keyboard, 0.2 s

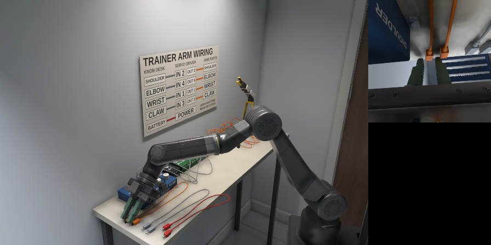R -191 622 800, -45 71 -54, 77 0 -64, 21. Base. Camera 1463, 0 34 94, 100 1 0

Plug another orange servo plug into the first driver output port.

> d2 f4 w1
